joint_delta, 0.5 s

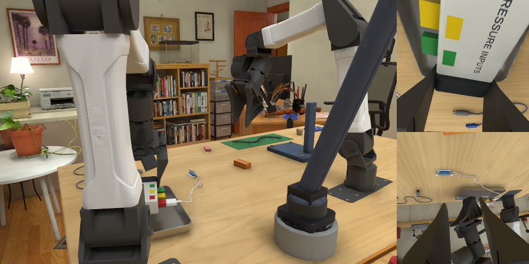R joints 8 8 97 77 47 -95, 349 -171 136, -12 67 -73, -98 -21 -3, 40. L joints 30 -4 124 44 92 6, 289 167 48, 24 -11 -97, 41 91 0, 58. Camera -258 380 297, 81 -54 -22, -55 -83 -2

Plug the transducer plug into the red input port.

L506499537463498504490
